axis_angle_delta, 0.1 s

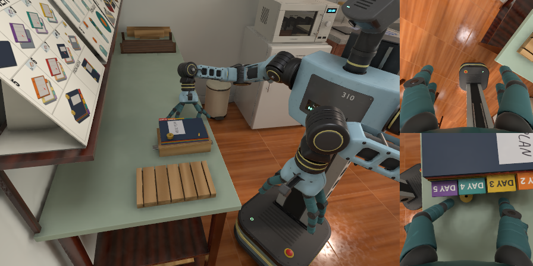R 345 -457 822, 23 37 -90, 85 -53 -1, 78, tips 18 -29 131, 19 65 133, -19 94 113, -19 -95 113. L 500 114 982, 0 0 -100, 0 -100 0, 112, tips 19 66 131, 19 -66 131, -19 -66 131, -19 66 131. Base. Camera 900 213 1449, -53 -57 -62, -76 65 6

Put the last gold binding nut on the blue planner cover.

right position: 0.0 0.0 -0.2; rotation: 0.04 -0.97 -0.26 0.1; gripper: 7.5; thumb: 0.0 0.0 0.0; index: 0.0 -0.4 0.1; middle: 0.0 0.1 -0.1; ring: 0.0 0.0 0.0
left position: 0.0 0.0 0.0; rotation: -0.54 0.84 -0.05 0.1
base: 0.0 0.0 0.0
